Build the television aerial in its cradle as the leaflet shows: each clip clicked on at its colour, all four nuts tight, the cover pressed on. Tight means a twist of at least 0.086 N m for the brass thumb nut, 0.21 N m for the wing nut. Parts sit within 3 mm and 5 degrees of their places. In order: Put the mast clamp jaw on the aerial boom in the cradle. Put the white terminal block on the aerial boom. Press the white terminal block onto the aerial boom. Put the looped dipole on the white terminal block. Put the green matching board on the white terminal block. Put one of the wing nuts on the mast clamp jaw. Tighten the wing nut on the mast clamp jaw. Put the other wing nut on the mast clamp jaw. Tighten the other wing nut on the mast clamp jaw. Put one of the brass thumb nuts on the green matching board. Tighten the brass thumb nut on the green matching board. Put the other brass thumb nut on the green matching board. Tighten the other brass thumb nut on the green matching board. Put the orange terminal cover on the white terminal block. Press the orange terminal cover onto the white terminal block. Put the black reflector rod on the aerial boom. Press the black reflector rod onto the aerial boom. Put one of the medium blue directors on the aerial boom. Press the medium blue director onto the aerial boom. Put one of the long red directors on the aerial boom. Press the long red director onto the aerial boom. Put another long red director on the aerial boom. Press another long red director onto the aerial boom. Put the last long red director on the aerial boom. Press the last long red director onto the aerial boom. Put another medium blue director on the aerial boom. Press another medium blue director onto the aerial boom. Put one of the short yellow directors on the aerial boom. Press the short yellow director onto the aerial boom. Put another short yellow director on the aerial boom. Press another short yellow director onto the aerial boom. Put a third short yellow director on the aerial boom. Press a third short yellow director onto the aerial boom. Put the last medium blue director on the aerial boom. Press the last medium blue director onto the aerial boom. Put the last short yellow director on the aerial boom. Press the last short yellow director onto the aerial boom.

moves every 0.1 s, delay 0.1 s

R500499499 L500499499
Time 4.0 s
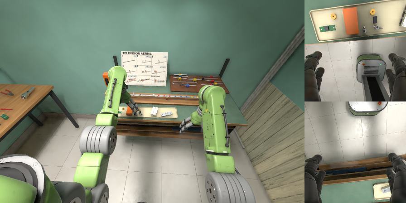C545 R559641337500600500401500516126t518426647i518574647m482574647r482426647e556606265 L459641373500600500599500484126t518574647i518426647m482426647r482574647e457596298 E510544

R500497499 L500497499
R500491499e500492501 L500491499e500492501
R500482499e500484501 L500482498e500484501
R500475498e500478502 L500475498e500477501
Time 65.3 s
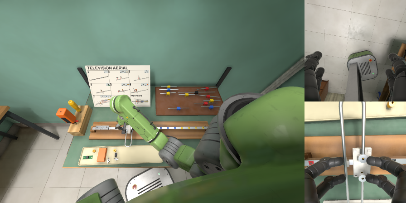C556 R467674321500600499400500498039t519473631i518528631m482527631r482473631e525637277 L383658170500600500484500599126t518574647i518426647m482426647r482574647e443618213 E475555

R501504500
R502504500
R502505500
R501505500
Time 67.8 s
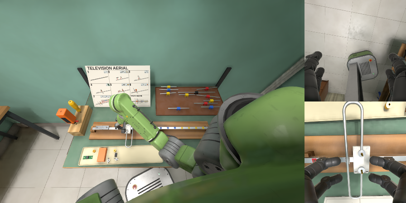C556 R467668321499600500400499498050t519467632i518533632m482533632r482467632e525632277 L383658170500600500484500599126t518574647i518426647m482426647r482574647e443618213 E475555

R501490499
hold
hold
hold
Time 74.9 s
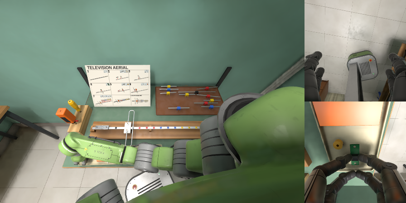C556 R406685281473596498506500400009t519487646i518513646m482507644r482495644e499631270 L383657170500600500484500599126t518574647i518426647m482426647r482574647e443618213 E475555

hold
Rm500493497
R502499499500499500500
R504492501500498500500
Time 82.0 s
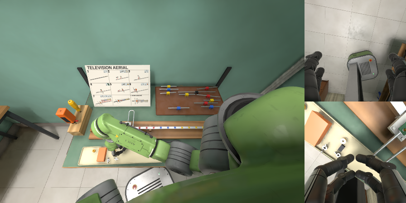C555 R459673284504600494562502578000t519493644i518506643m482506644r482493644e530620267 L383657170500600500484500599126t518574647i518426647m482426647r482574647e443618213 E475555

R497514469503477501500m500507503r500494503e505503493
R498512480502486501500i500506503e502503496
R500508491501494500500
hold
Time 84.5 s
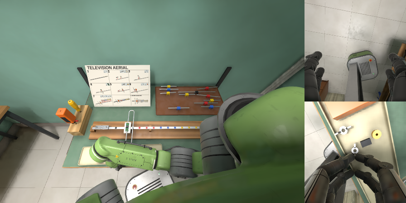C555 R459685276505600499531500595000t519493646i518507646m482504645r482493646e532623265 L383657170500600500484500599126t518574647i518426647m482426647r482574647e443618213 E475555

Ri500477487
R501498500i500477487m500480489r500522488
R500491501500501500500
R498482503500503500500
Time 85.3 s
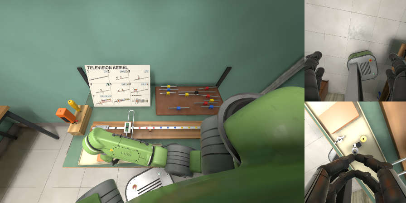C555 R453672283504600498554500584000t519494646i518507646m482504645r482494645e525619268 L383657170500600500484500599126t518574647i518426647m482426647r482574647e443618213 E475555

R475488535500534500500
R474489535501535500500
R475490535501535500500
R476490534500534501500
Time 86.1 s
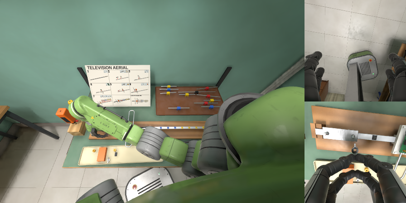C556 R433665309501600494600499508000t519494646i518507646m482504645r482494645e502614282 L383657170500600500484500599126t518574647i518426647m482426647r482574647e443618213 E475555

R496502506501507501500
hold
hold
hold
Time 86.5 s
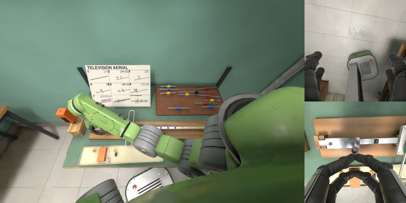C556 R431666311501600495600500501000t519494646i518507646m482504645r482494645e501615283 L383657170500600500484500599126t518574647i518426647m482426647r482574647e443618213 E475555

hold
R501501501
R502502503
R502502504
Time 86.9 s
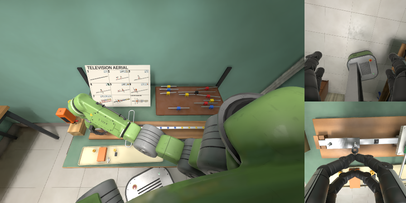C556 R431666312500600495600500501000t519494646i518507646m482504645r482494645e501615283 L383657170500600500484500599126t518574647i518426647m482426647r482574647e443618213 E475555

R502503504
R502503503
R502504501
R501503500
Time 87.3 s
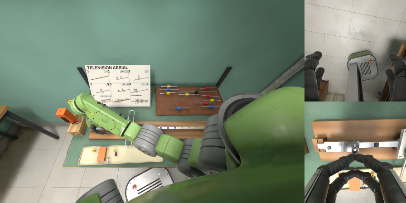C556 R432668313500600495600500502000t519494646i518507646m482504645r482494645e501616284 L383657170500600500484500599126t518574647i518426647m482426647r482574647e443618213 E475555

R501503499
R501503499
R501504499
R501504500
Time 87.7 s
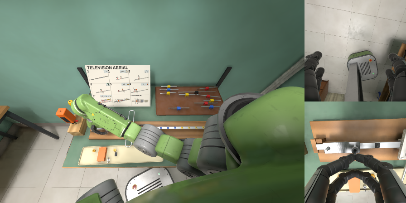C556 R432669313500600495600500501000t519494646i518507646m482504645r482494645e501616284 L383657170500600500484500599126t518574647i518426647m482426647r482574647e443618213 E475555

R502504500
hold
R502501499
hold
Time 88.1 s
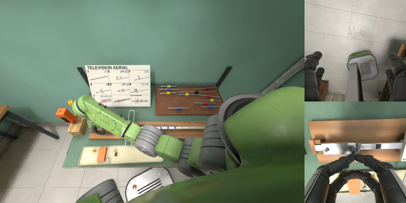C556 R432671313500600495600500502000t519493646i518507646m482505645r482493646e501617283 L383657170500600500484500599126t518574647i518426647m482426647r482574647e443618213 E475555

hold
Rt500508496i500488494m500489495r500511494
Rt500501500i500499500m500499500r500501500
Rt500499500i500501500m500501500r500499500
Rt500499500i500501500m500502500r500499500
Rt500498499i500502499m500502499r500499499
Rt500498500i500503500m500502500r500498500
Rt500497500i500503500m500502500r500498500
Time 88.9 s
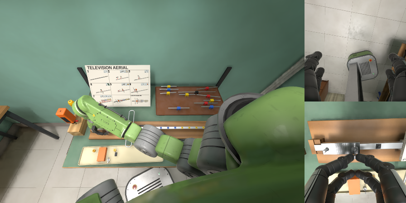C556 R432671313500600495600500502003t519490646i518509646m482507645r482491646e501617283 L383657170500600500484500599126t518574647i518426647m482426647r482574647e443618213 E475555

Rt500498500m500502500
Rt500498500i500502500m500503501r500498500
Rm500504501r500498500
hold
Rm500503501r500498501
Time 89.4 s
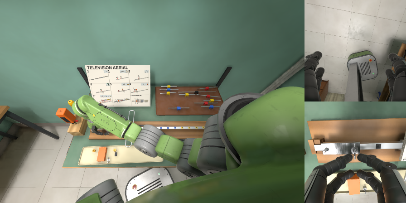C556 R432671313500600495600500502009t519488646i518512646m482512646r482488646e501617283 L383657170500600500484500599126t518574647i518426647m482426647r482574647e443618213 E475555

hold
R501499501501500500500
R501499504502500500500
R501500506503500500500
R501500507504500500500
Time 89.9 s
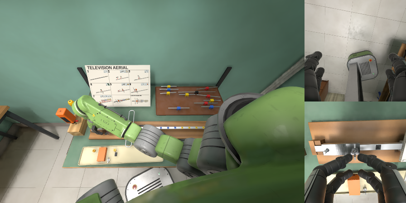C556 R432671314501600497600500501009t519488646i518512646m482513646r482487647e501617284 L383657170500600500484500599126t518574647i518426647m482426647r482574647e443618213 E475555

R499500505503512500500
R496499503502534501500
R494499503501550501500
R494500503500555500500
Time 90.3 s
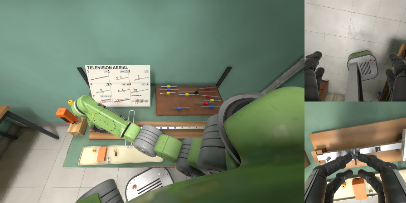C556 R430671317500600501595500470009t519487646i518513646m482513646r482487647e499618284 L383657170500600500484500599126t518574647i518426647m482426647r482574647e443618213 E475555

R494499505500556500500
R495499506500556500500
R498499507500556501500
R499499508500556501500
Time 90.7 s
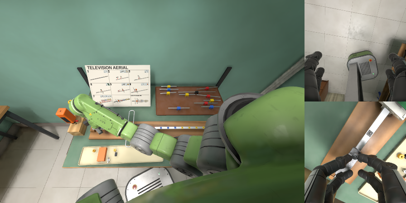C556 R428671319501600500544500410010t518487646i518513646m482513646r482487647e496620286 L383657170500600500484500599126t518574647i518426647m482426647r482574647e443618213 E475555

R501499508500556501500
R503499508500556500500
R504499507500556500500
R505500506500556500500i500499500
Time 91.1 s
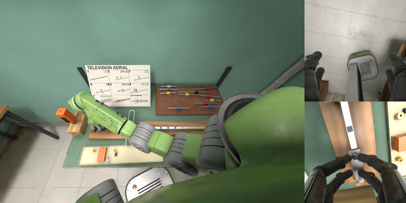C556 R428671322501600500464500407011t518487646i518513646m482513646r482487647e495621288 L383657170500600500484500599126t518574647i518426647m482426647r482574647e443618213 E475555

R507499505500556500500
R509499504500557501500t500501500
R509499503500556501500
R510500501500556500500i500499500
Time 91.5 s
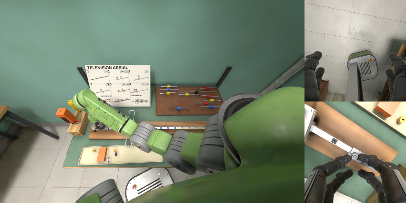C556 R430671325500600500407500463011t518486647i518513647m482513646r482487647e497624289 L383657170500600500484500599126t518574647i518426647m482426647r482574647e443618213 E475555

R506500500500531500500
R499499499500486500500
R494497498500453500500t501501500i500499500
R492493497500442500500
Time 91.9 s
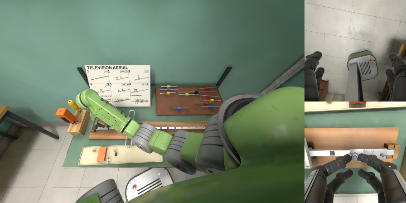C556 R431671325500600500402500479010t518487647i518513647m482513646r482487647e496624289 L383657170500600500484500599126t518574647i518426647m482426647r482574647e443618213 E475555

R493491495500441500500
R495492493500441500500
R497495492500441500500
R499497491501441500500
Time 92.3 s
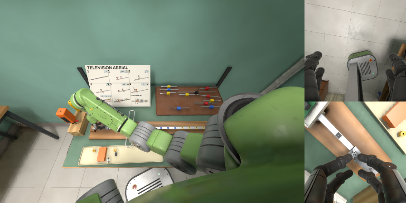C556 R428668323500600499453500412009t519488647i518513647m482513646r482487647e495620288 L383657170500600500484500599126t518574647i518426647m482426647r482574647e443618213 E475555

R500498491501441500500
R502499490500441500500
R504500491500441500500
R506500492500441500500
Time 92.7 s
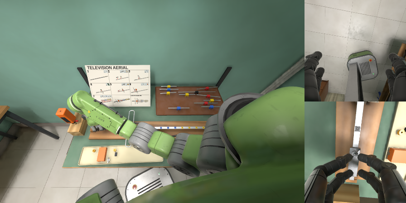C556 R428668319500600500536500407009t519488647i518513647m482513646r482487647e496619286 L383657170500600500484500599126t518574647i518426647m482426647r482574647e443618213 E475555

R507499493500441500500t499499500
R508499494500441500500
R509500496500441500500
R510502498500441500500
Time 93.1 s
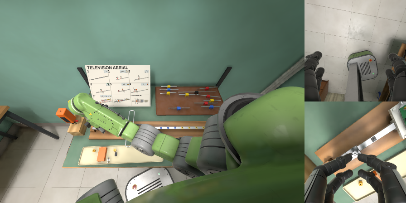C556 R430668317500600500594500467010t518487647i518513647m482513646r482487647e500617284 L383657170500600500484500599126t518574647i518426647m482426647r482574647e443618213 E475555

R509505499500454500500
R505509500500477500500i500501500
R500508500500506500500e499497500 Le500501500
R495503500500535500500
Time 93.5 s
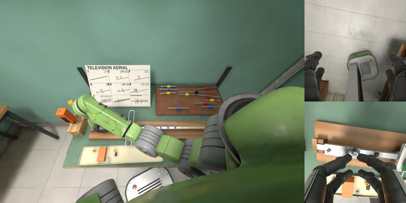C556 R432670316500600500598500519010t518487647i518513647m482513646r482487647e501617283 L383657170500600500484500599126t518574647i518426647m482426647r482574647e443618213 E475555

R493500500500553500500
R493500502500559500500i500499500
R494499504500559500500t501501500
R495499505500559500500
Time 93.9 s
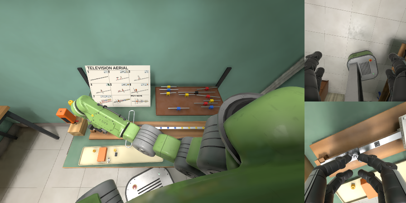C556 R429672317501600500584499446012t518486647i518514647m482513646r482487647e498618285 L383658170500600500484500599126t518574647i518426647m482426647r482574647e443619213 E475555

R496500506500559501500
R498500508501560501500
R500499508500559500500t500502499i500499499
R502499508500559500500
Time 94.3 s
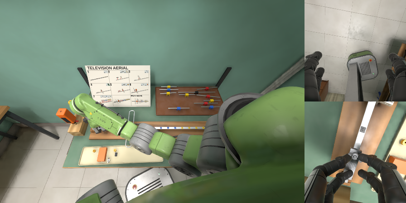C556 R427672320501600500513500401011t519486647i518513647m482513646r482487647e495620287 L383658170500600500484500599126t518574647i518426647m482426647r482574647e443619213 E475555

R504500508500559500500
R505499508500559501500
R507499506500559501500i500498500
R509499505500559500500
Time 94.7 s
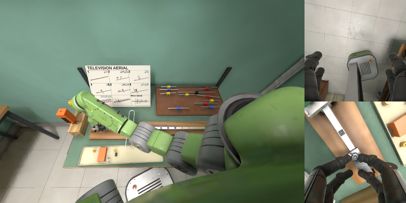C556 R428672324500600500434500425011t518487647i518514646m482513646r482487647e496623288 L383658170500600500484500599126t518574647i518426647m482426647r482574647e443619213 E475555

R509499503500559500500
R509499501500560500500
R506499500500534500500t501502499i500498499
R499499499500487500500i500498499
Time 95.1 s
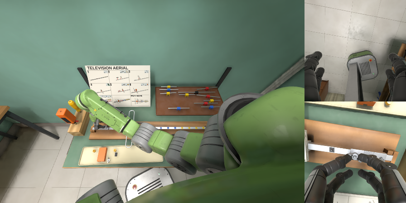C556 R432672325500600500400500499011t518486647i518513647m482513646r482487647e498625289 L383658170500600500484500599126t518574647i518426647m482426647r482574647e443619213 E475555

R494497498500454500500
R493493496500442500500t500502499
R494492495500441500500i500501500
R495492493500441500500t499500500
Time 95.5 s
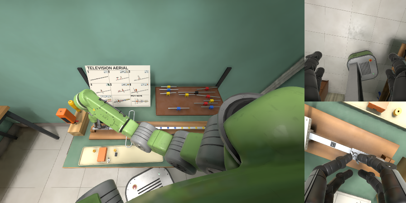C556 R429670324500600500420500440007t519488646i518512646m482513646r482487647e495622289 L383658170500600500484500599126t518574647i518426647m482426647r482574647e443619213 E475555

R497495492500441500500t499499501
R498497491500441500500
R500499491500441500500t500499501
R502499491500441500500
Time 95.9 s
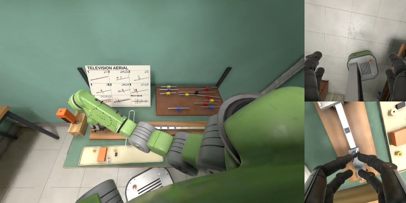C556 R427668321501600500494500400009t518488646i518513646m482513646r482487647e495619287 L383658170500600500484500599126t518574647i518426647m482426647r482574647e443619213 E475555

R504499491500441500500
R506499492500441500500
R508500493500441500500
R508499494500441500500
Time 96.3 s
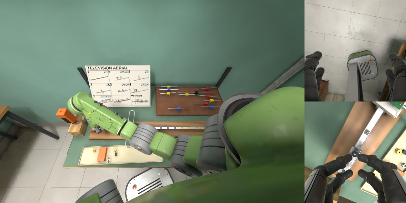C556 R429668318501600500572500431010t518487647i518513646m482513646r482487647e498618285 L383658170500600500484500599126t518574647i518426647m482426647r482574647e443619213 E475555

R507499496500454500500
R504499498500477501500
R502500499500493500500
hold
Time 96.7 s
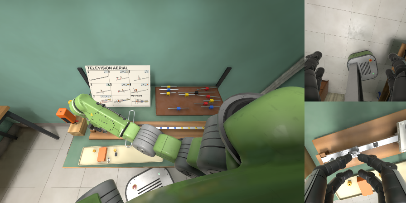C556 R430669316500600500597500476010t518487647i518513646m482513646r482487647e499617284 L383658170500600500484500599126t518574647i518426647m482426647r482574647e443619213 E475555

hold
R505501500500477500500
R509503500500457501500
R508507499500466501500
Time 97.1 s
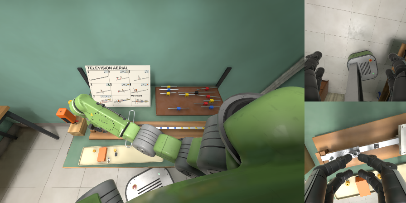C556 R431669316501600500599499489010t518487647i518513646m482513646r482487647e500617284 L383658170500600500484500599126t518574647i518426647m482426647r482574647e443619213 E475555

R503508499500491500500
R497506500500522500500
R493502500500546500500
R492500501500557500500
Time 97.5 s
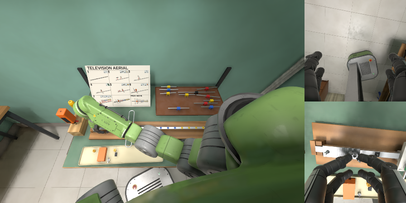C556 R431672316500600500600500496011t518487647i518514646m482513646r482487647e500618284 L383658170500600500484500599126t518574647i518426647m482426647r482574647e443619213 E475555

R493500503500559500500i500499500
R494499505500559500500
R496499506500559501500
R497499507500559501500
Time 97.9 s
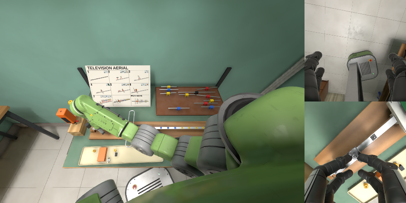C556 R428672318501600500563499422011t518487647i518514647m482513646r482487647e497620286 L383658170500600500484500599126t518574647i518426647m482426647r482574647e443619213 E475555

R499500508500559500500t500500499
R501500509500559500500i500499500
R503499509500559500500t501501499
R505499508500560500500
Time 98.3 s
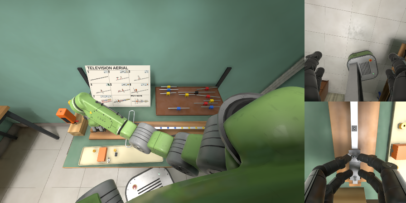C556 R427672321501600500492500400012t518486647i518513647m482513646r482487647e495621287 L383658170500600500484500599126t518574647i518426647m482426647r482574647e443619213 E475555

R506499507500559500500t501502500i500498500
R508499506500559500500
R509499504500559500500
R510499502501559500500
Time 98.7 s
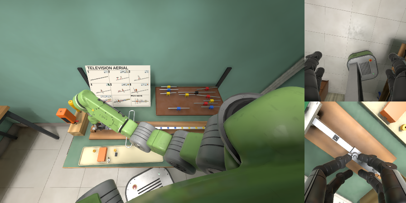C556 R429672324501600499419500441011t519487647i518514647m482513646r482487647e496623289 L383658170500600500484500599126t518574647i518426647m482426647r482574647e443619213 E475555

R509499500501551500500
R503499499500511500500
R496499499500468500500
R493495497500446500500i500498499
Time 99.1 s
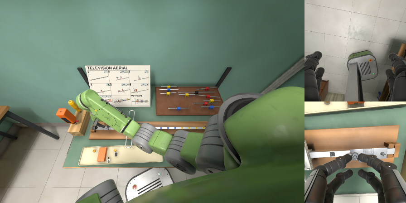C556 R431672325500600500401500488010t519487647i518513647m482513646r482487647e497625289 L383658170500600500484500599126t518574647i518426647m482426647r482574647e443619213 E475555

R493492495500441500500
R494491494500440500500t499499500i500501500
R496493493500441500500
R498496492500441500500
